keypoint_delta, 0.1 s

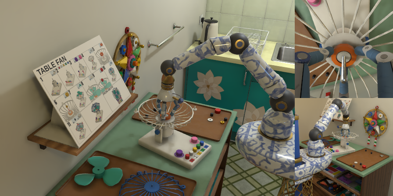R 108 832 1377, -1 100 1, -97 0 -22, 47, tips 0 -31 146, 28 17 146, -26 15 146. Base. Camera 1007, 1 47 88, 100 -2 0

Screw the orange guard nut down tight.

R499499500487501472517501528t500509497i487492495m512493495 B500500500
